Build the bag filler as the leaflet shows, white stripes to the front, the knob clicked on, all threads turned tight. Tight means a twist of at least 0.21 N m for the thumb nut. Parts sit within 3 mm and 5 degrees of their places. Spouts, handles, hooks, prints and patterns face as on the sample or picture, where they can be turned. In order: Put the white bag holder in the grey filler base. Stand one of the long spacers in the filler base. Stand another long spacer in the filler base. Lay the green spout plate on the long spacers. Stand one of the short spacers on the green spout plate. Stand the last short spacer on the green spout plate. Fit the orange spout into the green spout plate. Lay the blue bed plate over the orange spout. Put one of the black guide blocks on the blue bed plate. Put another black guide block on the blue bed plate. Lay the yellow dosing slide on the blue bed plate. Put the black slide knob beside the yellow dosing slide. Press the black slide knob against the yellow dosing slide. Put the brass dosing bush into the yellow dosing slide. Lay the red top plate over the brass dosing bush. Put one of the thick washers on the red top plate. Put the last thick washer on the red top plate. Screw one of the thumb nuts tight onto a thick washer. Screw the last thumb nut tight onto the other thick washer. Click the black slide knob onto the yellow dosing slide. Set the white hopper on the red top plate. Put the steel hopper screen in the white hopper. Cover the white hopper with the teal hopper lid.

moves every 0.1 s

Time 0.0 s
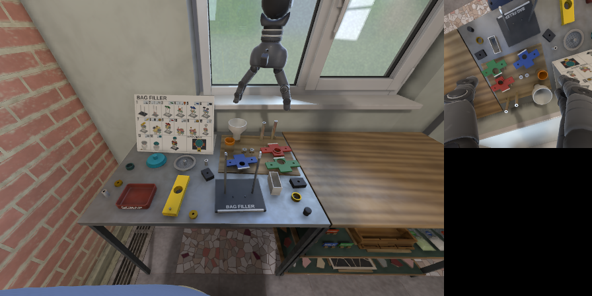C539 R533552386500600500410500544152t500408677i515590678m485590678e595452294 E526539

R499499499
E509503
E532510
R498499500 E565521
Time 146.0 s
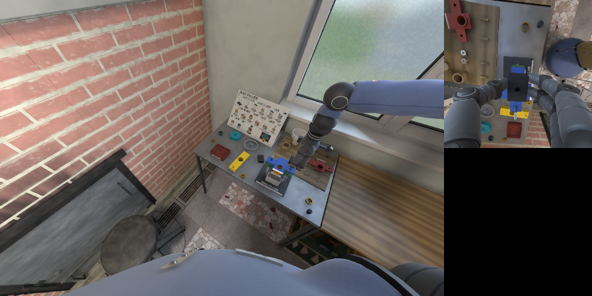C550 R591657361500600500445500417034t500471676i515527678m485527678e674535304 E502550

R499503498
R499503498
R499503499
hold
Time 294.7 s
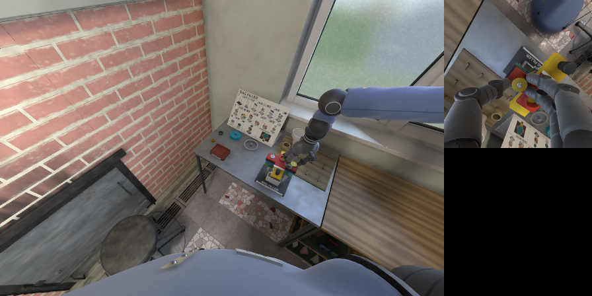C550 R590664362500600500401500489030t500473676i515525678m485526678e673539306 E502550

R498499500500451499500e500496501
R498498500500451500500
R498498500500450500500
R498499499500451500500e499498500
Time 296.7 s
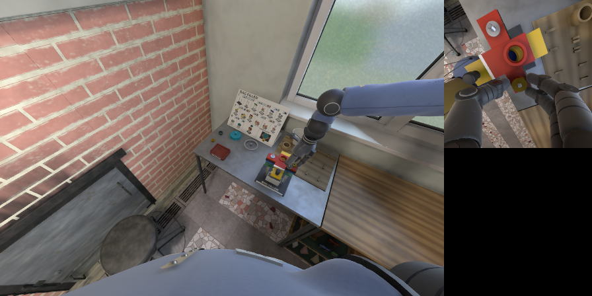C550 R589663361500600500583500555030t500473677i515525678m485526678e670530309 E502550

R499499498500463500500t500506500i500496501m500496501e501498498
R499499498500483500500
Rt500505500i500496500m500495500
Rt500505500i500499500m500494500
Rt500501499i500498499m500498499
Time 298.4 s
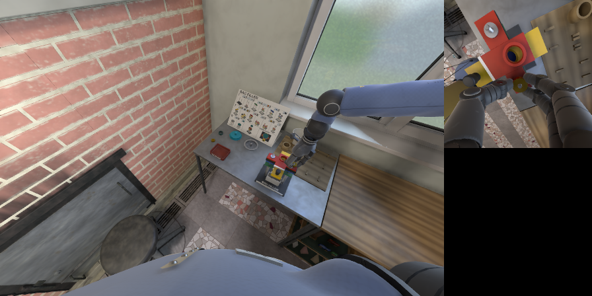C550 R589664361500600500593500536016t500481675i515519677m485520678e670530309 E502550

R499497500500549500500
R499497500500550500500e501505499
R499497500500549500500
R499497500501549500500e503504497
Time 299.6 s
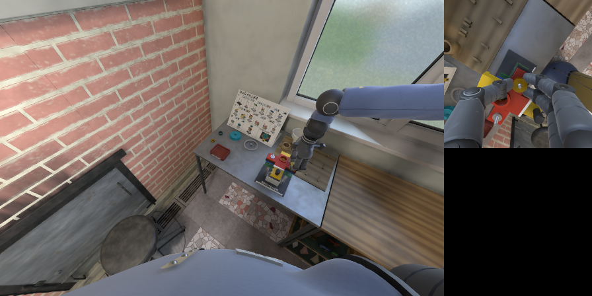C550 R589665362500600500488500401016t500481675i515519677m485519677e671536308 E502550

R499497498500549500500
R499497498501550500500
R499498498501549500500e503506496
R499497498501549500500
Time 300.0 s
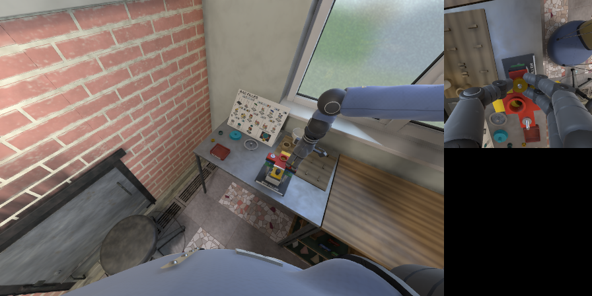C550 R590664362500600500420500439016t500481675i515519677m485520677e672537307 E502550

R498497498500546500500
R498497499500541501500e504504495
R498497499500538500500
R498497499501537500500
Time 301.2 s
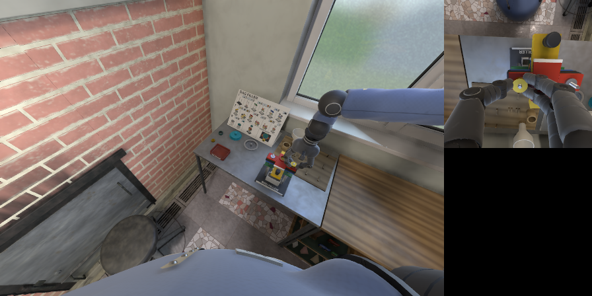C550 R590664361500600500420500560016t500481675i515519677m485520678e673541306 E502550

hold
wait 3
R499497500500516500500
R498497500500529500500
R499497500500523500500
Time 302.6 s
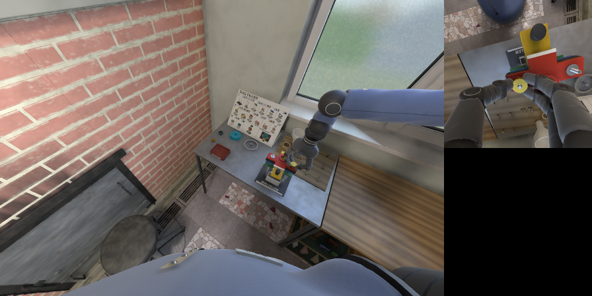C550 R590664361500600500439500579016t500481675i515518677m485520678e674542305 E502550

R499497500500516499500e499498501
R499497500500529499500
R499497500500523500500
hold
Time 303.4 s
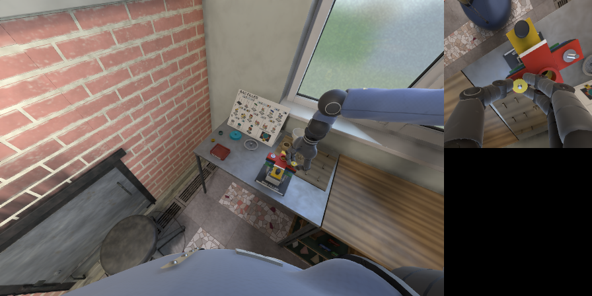C550 R590664361500600500463500593016t500481675i515518677m485520678e673541306 E502550

hold
hold
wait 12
Ri500473488m500467484
hold
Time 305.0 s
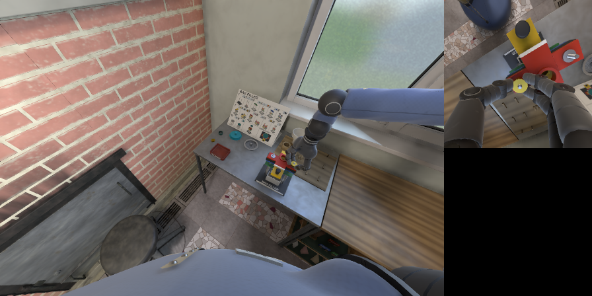C550 R590664361500600500463500593016t500481675i515518677m485520678e673541305 E502550

hold
R498497499500516500500
R498497499500529500500e501501498
R499497499500523500500
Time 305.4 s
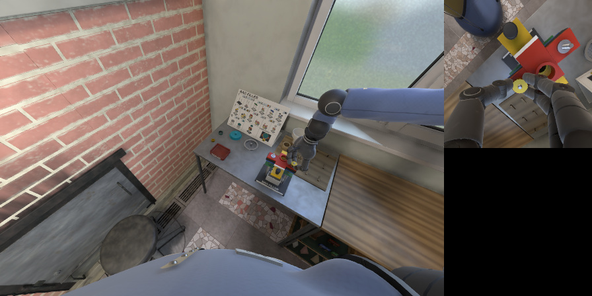C550 R589663361500600500487500599016t500481675i515517677m485522678e673541305 E502550

hold
Ri500476489m500464483
R501498499
Rt500528485i500483492m500472488
Rt500510496i500494498m500490497
Rt500499500i500501500m500501500
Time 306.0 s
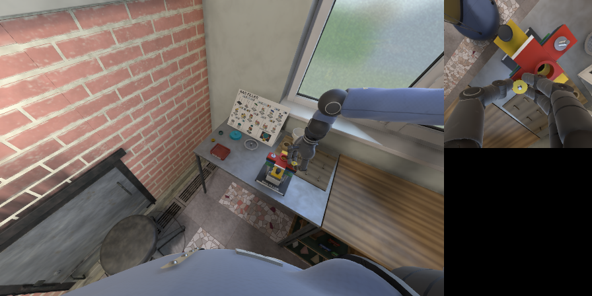C550 R589663361500600500491500600018t500480676i515517677m485523678e674541306 E502550

Rt500498500i500502500m500502500
Rt500497500i500502500m500503500
Rt500497500i500503500m500503500
Rt500497500i500502499m500503500
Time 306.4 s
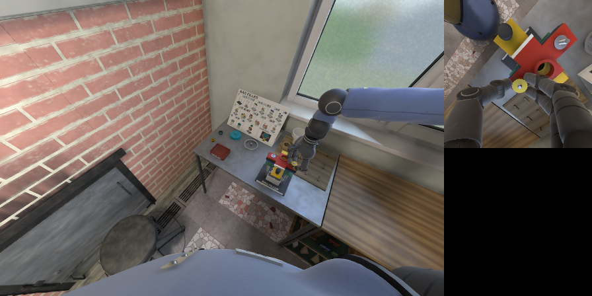C550 R590663361500600500491500600024t500477676i515520678m485526678e673541305 E502550

Rm500501500
Rt500499500
Rm500499500
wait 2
R500498499500481499500
R500498500500461499500e501499499
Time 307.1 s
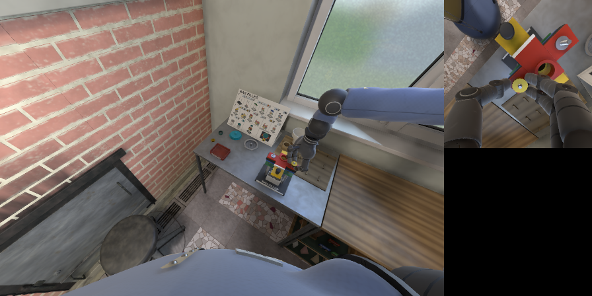C550 R590663361500600500488500599027t500475676i515522677m485527678e673541306 E502550

R500498501500452500500
R500498501500452500500e500497499
R500498500500452500500i500499500
R500498501500452500500i500501500e500498499
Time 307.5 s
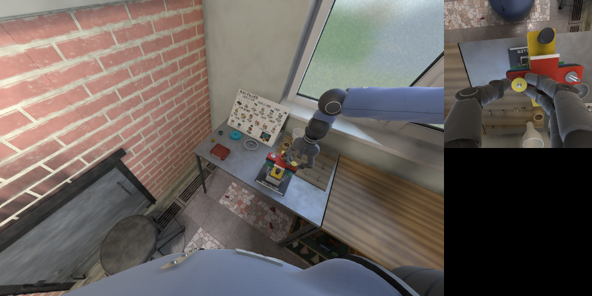C550 R590663362500600500422500562027t500475676i515522677m485527678e673540306 E502550

R499499500500456500500t500503501i500498502m500494500
R499498500500474500500i500502501
Rt500504501i500502501m500494500
R499499499501499499500t500501500m500494500
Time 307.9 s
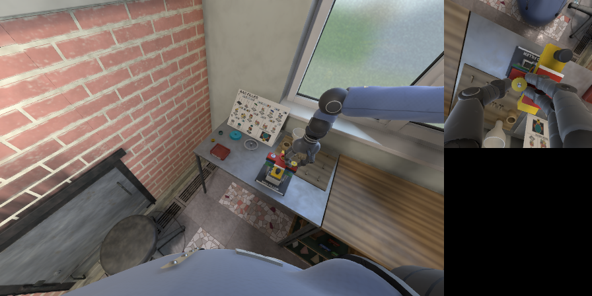C550 R591663362500600500403500526023t500477677i515523678m485522678e673539306 E502550

Rt500501500i500499500m500499500
R498499499500500500500t500513495i500489497m500490496
Rt500522490i500483494m500484493
Rt500524489i500483494m500482493
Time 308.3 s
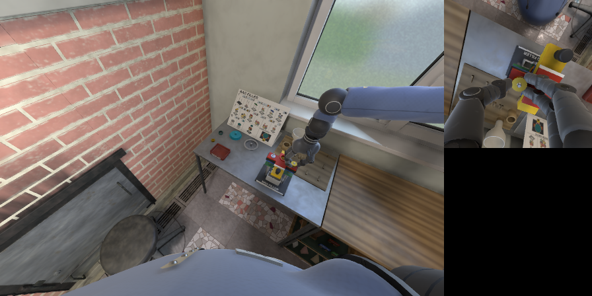C550 R591663362500600500403500526019t500479677i515521678m485519678e673539306 E502550

Rt500527487i500481493m500480492
Rt500530485i500478491m500478490
Rt500533482i500475489m500475489
Rt500537479i500472487m500473487
Rt500538478i500471487m500473487
R498497498500502500500
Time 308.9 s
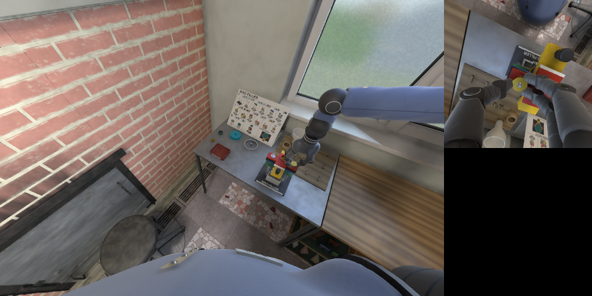C550 R590663362500600500403500526016t500480676i515520677m485517677e673540306 E502550

R498497498500510500500e500499499
R498497498500519500500
R498497498500524500500
R498497498500522500500
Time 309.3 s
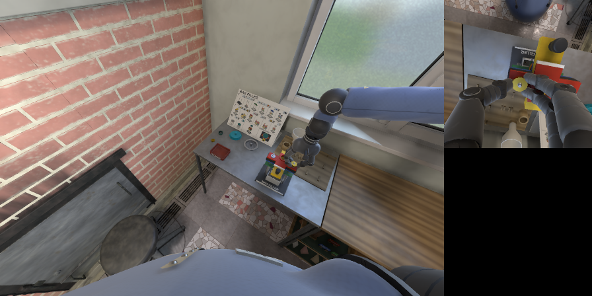C550 R591663362500600500413500550016t500480676i515520677m485518677e673540305 E502550

R498498498500514500500
R498498500t500537479m500470486
hold
R499498500500502499500
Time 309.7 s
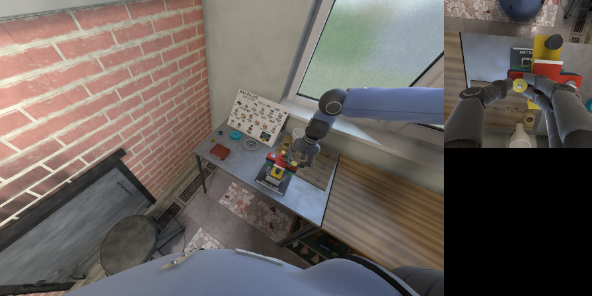C550 R590663362500600500417500556016t500481675i515518677m485519677e673540306 E502550

hold
hold
hold
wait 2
R499498500500516500500e503499497
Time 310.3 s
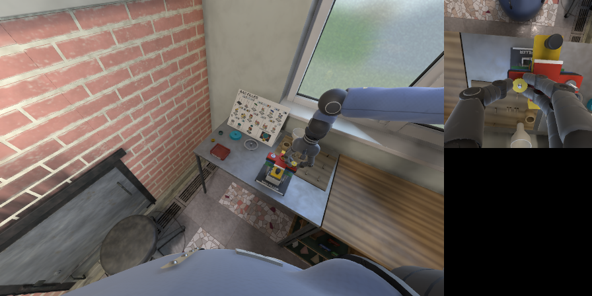C550 R590663362500600500418500557016t500481675i515518677m485519677e673540306 E502550

R498498500500529500500
R499498500500523500500i500475488m500468485
R500498501501511500500
Ri500479490m500465484
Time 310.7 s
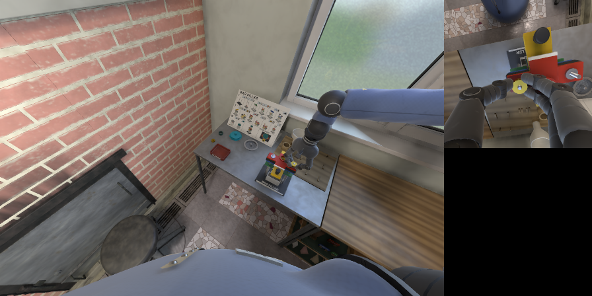C550 R590664361500600500436500576015t500481675i515515676m485522678e674542306 E502550

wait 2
Rt500524489i500488494m500478491
Rt500504498i500498499m500496499
Rt500499500i500501500m500501500
Rt500497500i500502500m500502500
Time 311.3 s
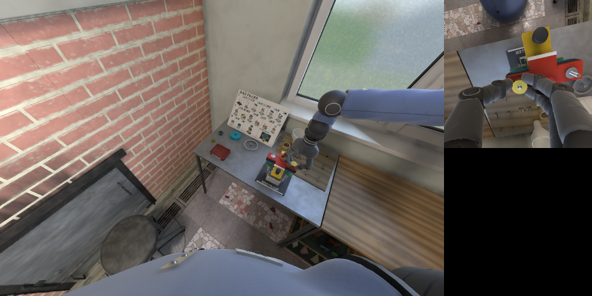C550 R590664362500600500437500577019t500479676i515516677m485524678e674542306 E502550

Rt500497500i500503500m500503500
Rt500497500i500504500m500503500
hold
Rm500501500
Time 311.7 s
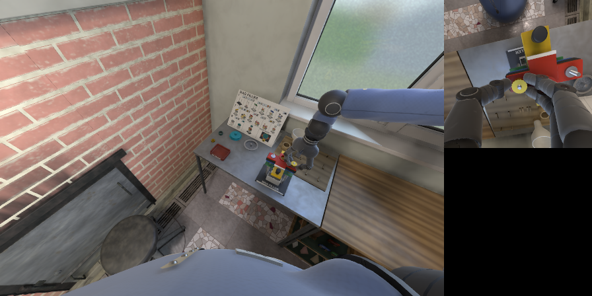C550 R590664362500600500437500578026t500475676i515520677m485527678e673541305 E502550

R499498499m500499500
Rm500499500
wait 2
R499491499t500497500i500505500m500502500
R498483499500499500500i500506501
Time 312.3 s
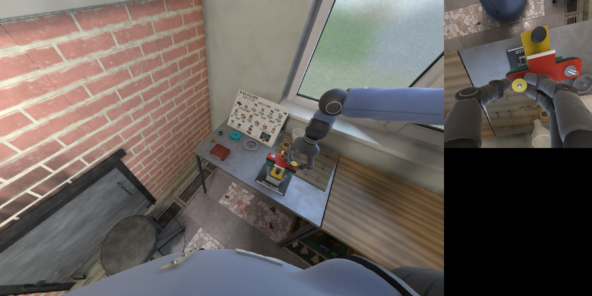C550 R590663362500600500437500578027t500475676i515521677m485526678e673541305 E502550

R495472503500494500500t500496501i500506501
R490467509500488500500e495483505
R480476524500481499500
R471492537499477499500
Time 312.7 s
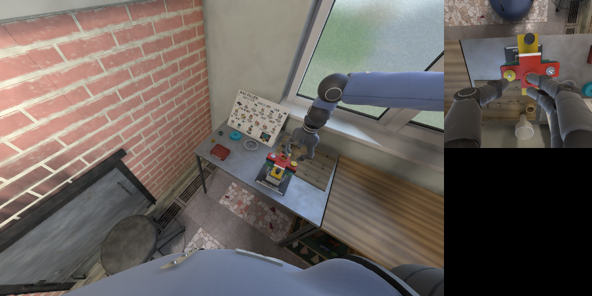C550 R587652367500600501425499566034t500471677i515527678m485528678e670535309 E502550

R465506544499477500500
R466514545500479500500e465502544
R468519541501481500500e467504539
R467519540501482500500
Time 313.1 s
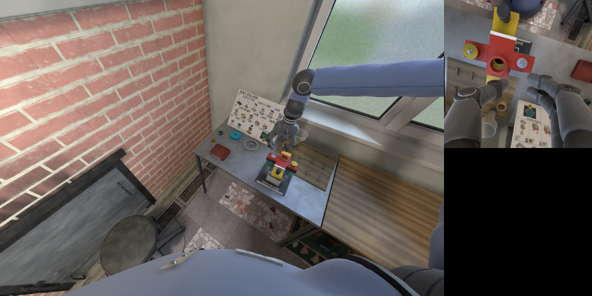C550 R572658387500600499407500537034t500471677i515527678m485528678e656534328 E502550

R467520539501482500500
R466521540501482500500
R466521540501482500500e459510535
R464521539501482500500
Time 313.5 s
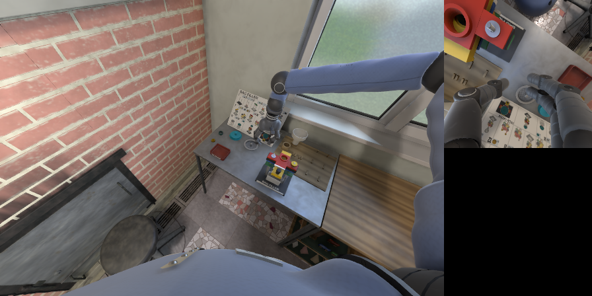C550 R560667403500600499401501514034t500471677i515527678m485528678e639538345 E502550

R462521537502482500500
R461522535502482500500
R460521534501482500500e453513528
R460521532501482500500e451513526
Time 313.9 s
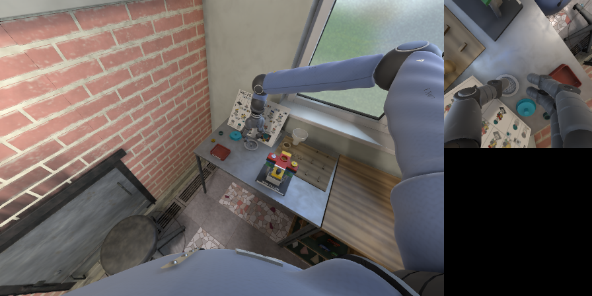C550 R542678420500600499401500484034t500471677i515527678m485528678e619543358 E502550

R457522530501482500500e450515524
R457521528502482500500e449516521
R455521526501482500500
R455520525501482500500
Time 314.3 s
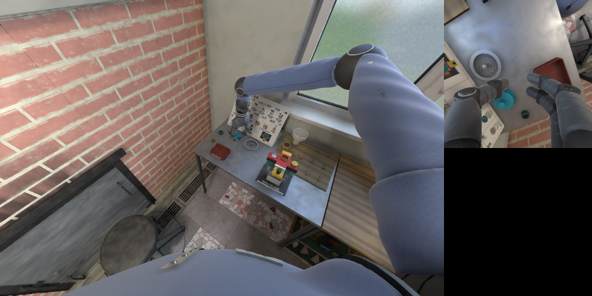C550 R526685431500600499408500461034t500471677i515527678m485528678e597547367 E502550

R453522523501482500500e441518516
R452521523502482500500e440518513
R452521522502483500500e438519510
R453521522501483500500e436521505
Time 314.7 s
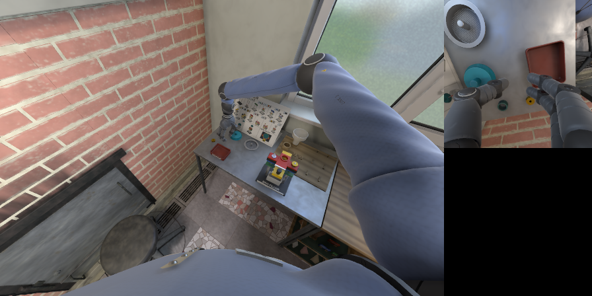C550 R504696443500600499423500436034t500471677i515527678m485528678e572555373 E502550

R453522522501482500500e433525502
R455523521501482500500
R459521519501484500500e437537494
R465520515502486500500e445538492
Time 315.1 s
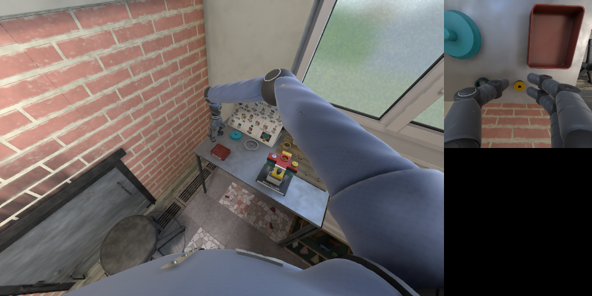C550 R488705451500600499439499420034t500471677i515527678m485528678e545566373 E502550

R478517509502490500500e460533492
R488512505501493500500e471527491
R497506502501497500500e485518494
R499502499501499500500
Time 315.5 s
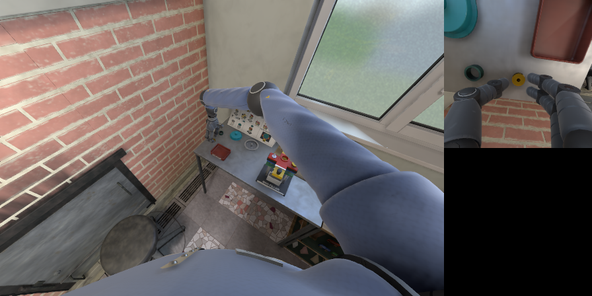C550 R482711455500600499449499414035t500471677i515527678m485528678e534575370 E502550

hold
R500499498
hold
hold
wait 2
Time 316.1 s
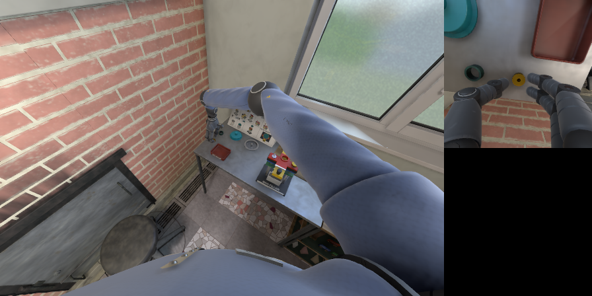C550 R482711455500600500449500414035t500471677i515527678m485528678e535575370 E502550

R501499498
hold
hold
hold
R501505499
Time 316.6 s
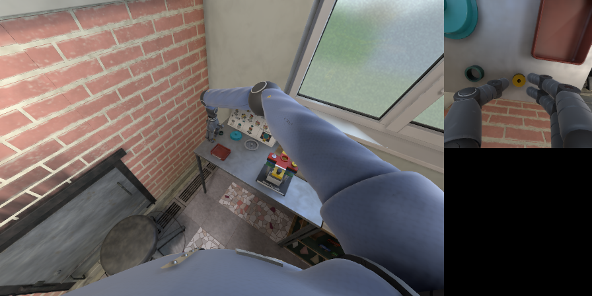C550 R482711455500600500449500414035t500471677i515527678m485528678e535575371 E502550

R501511500t500501500m500499500
R500514499t500504499i500498500m500497499
R499511498t500501500i500501501m500499500
R500505498i500500501m500499500
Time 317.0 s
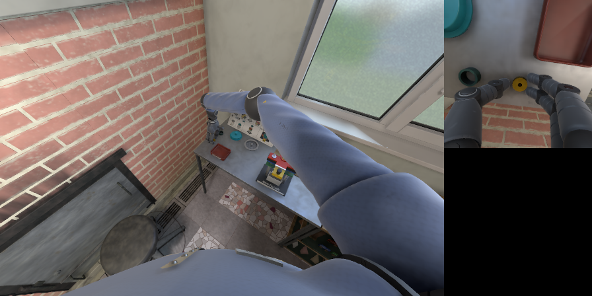C550 R483716455500600500449500414031t500473676i515527678m485527678e532580369 E502550

hold
Rt500504500i500495500m500495500
hold
Rt500505500i500495500m500495500
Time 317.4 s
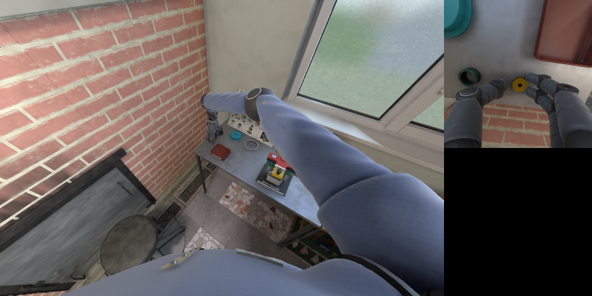C550 R483716455500600500449500414027t500475676i515524678m485524678e532580369 E502550

Rt500505500i500495500m500495500
Ri500495500m500495500
Rt500499500i500495500m500500499
Rt500503499i500498499m500498499
